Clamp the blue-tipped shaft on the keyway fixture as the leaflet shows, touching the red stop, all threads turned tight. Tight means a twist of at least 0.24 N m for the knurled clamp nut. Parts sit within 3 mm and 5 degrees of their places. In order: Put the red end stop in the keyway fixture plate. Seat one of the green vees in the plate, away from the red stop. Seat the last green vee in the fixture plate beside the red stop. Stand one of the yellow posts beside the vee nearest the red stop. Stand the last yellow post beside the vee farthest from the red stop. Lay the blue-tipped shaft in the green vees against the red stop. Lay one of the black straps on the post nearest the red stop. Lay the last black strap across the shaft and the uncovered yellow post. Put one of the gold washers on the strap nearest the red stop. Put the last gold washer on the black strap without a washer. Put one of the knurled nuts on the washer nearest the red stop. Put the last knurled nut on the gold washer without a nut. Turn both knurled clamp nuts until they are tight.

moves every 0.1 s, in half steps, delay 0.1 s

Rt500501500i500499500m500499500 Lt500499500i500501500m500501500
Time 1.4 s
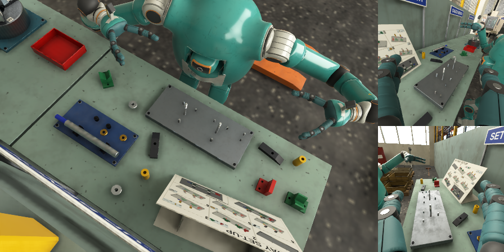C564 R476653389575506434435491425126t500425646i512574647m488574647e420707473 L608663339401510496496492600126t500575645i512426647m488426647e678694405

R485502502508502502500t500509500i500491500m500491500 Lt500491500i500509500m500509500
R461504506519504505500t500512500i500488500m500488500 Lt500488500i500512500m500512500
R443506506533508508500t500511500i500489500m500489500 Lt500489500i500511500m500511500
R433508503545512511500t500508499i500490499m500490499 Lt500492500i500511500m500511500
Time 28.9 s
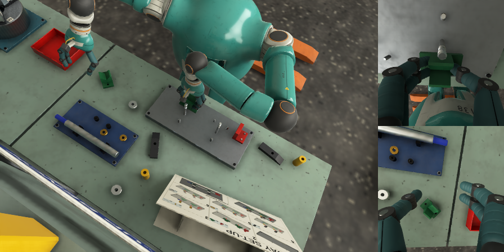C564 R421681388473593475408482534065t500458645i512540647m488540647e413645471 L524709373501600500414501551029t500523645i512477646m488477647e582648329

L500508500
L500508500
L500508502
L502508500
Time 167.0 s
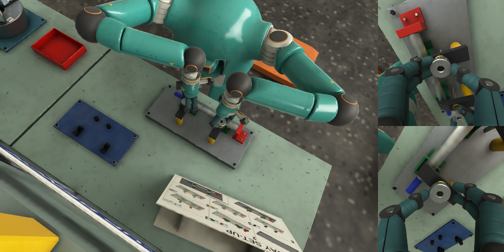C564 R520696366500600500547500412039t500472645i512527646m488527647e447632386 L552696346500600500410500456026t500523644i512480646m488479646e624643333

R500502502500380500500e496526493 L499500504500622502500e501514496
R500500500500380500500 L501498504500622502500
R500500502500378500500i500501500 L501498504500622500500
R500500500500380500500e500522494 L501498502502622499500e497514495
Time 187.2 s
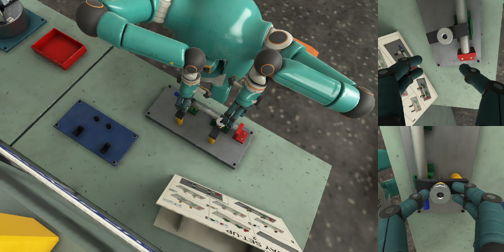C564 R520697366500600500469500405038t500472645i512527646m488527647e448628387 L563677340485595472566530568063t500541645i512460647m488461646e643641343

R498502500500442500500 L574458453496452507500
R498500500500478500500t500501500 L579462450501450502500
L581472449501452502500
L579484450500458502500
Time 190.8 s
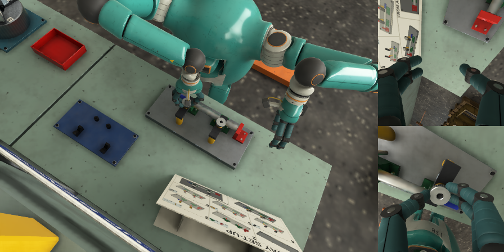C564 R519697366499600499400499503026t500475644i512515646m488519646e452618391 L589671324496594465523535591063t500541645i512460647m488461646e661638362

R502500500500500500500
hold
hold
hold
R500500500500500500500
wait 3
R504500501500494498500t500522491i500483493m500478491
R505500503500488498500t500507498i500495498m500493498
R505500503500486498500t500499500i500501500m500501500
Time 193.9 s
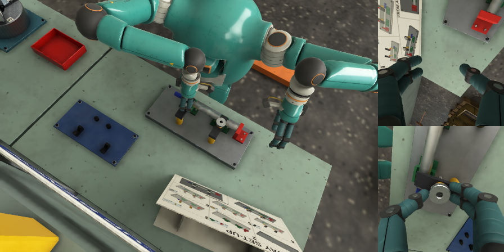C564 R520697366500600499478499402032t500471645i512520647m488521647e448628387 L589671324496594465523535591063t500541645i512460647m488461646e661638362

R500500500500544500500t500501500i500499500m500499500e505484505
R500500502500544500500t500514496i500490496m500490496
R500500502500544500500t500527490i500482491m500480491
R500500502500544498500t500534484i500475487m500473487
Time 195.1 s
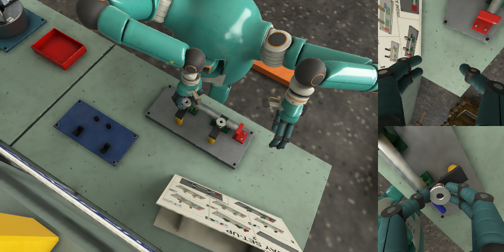C564 R519697366500600499407499462026t500475644i512516646m488519647e451621390 L589671324496594465523535591063t500541645i512460647m488461646e661638362

R501498502500542500500
R503500503500532500500
R503500503500522498500
R503500505500518498500m500470487e503490505
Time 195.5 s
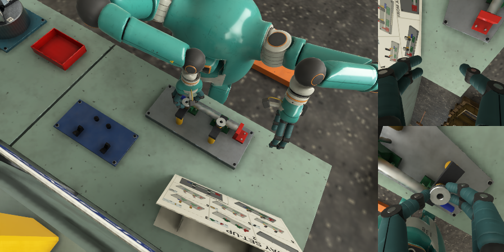C564 R519697366500600499401500487025t500476644i512515646m488520647e451620390 L589671324496594465523535591063t500541645i512460647m488461646e661638362

R503500505502516499500
R505500505502516500500
R504500507500514500500i500478490m500469486
R504500507500510498500
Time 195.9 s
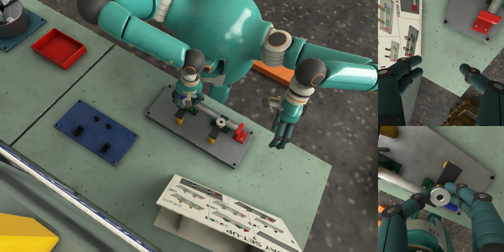C564 R519697365499600499400499498025t500476644i512514646m488521647e452618391 L589671324496594465523535591063t500541645i512460647m488461646e661638362

R501500502500498500500
hold
R501500502
hold
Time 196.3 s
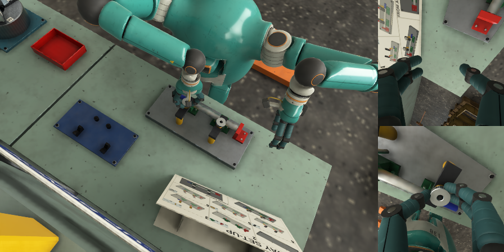C564 R519697365499600499400499498024t500475644i512513646m488520647e452618391 L589671324496594465523535591063t500541645i512460647m488461646e661638362

hold
Rt500525489i500483492m500474489
Rt500510497i500493498m500490497
Rt500499500i500501500m500501500
Rt500498500i500502500m500502500
R501500502t500497500i500503500m500503500
Rt500497500i500503500m500503500
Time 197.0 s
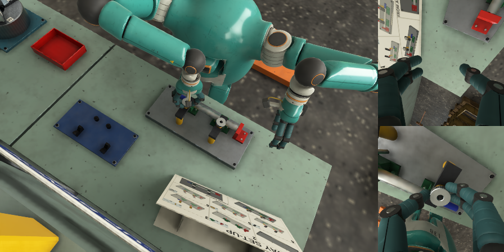C564 R519697365499600499400499499030t500473644i512516646m488523647e452618391 L589671324496594465523535591063t500541645i512460647m488461646e661638362

Rt500488501i500519500m500513499
R500500500500500500500t500484501i500528499m500517499
Rt500488500i500523499m500514499
Rt500496500i500511500m500507500
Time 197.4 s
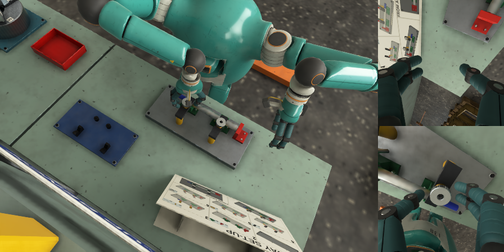C564 R519697365499600499400499499063t500459645i512539646m488538647e452618391 L589671324496594465523535591063t500541645i512460647m488461646e661638362

Ri500501500
hold
R500496500
R500474500
R496448501498498500500
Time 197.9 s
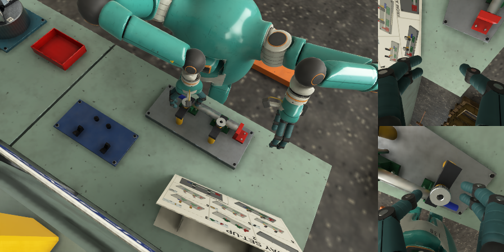C564 R519697365499600499400499499064t500459645i512541646m488540647e452618391 L589671324496594465523535591063t500541645i512460647m488461646e661638362

R473432501484488498500
R448430501470476496500
R435442502457472497500
R433458503455472499500
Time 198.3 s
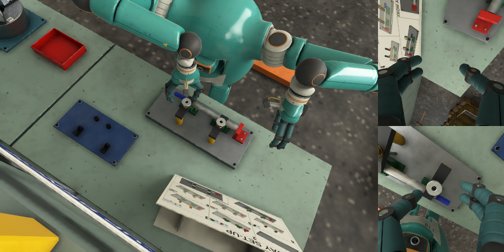C564 R512682365502599484401500487064t500459645i512541646m488540647e440614405 L590671324496594465523535591063t500541645i512460647m488461646e661638362

R423460501467466506500e428508593
R408456497482458520500
R396458496494454530500
R394464495504456532500
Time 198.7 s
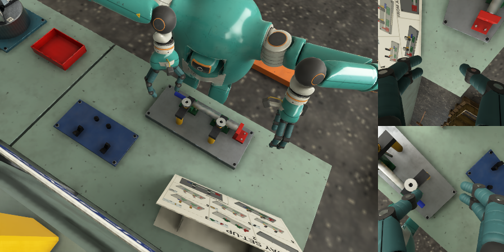C564 R494673365502593464408488462064t500459645i512541646m488540647e426617423 L589671324496594465523535591063t500541645i512460647m488461646e661638362

R392474495507460531500
R398486496505464528500
R420504498501474521500
R451518498497484512500
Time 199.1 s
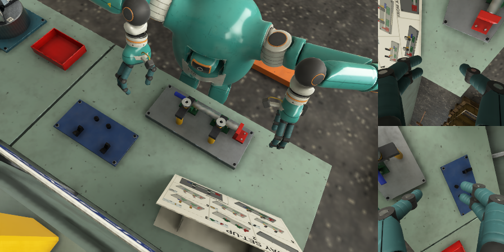C564 R472669364493594466427472438064t500459645i512541646m488540647e419623433 L589671324496594465523535591063t500541645i512460647m488461646e661638362

R478518498
R494508499500498502500
hold
hold
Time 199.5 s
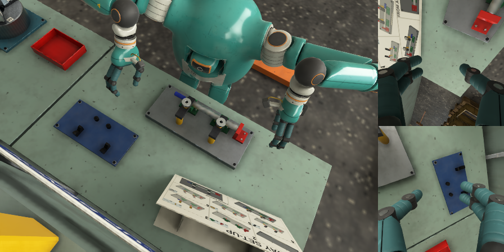C564 R467671363491593465431469434064t500459645i512541646m488540647e418624435 L589671324496594465523535591063t500541645i512460647m488461646e661638362

hold
hold
hold
hold
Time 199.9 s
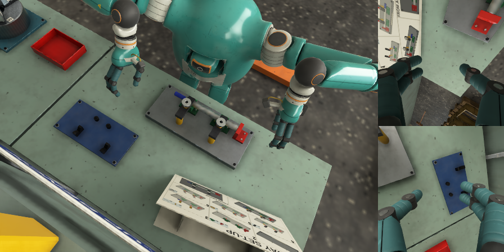C564 R467671363491593465431469434064t500459645i512541646m488540647e418624435 L589671324496594465523535591063t500541645i512460647m488461646e661638362

hold
hold
hold
hold
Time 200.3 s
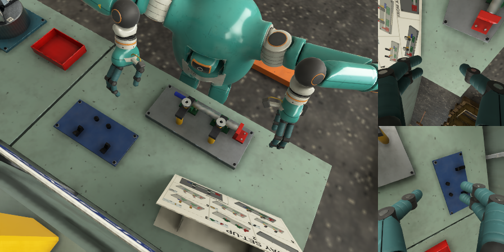C564 R467671363491593465431469434064t500459645i512541646m488540647e418624435 L589671324496594465523535591063t500541645i512460647m488461646e661638362

done
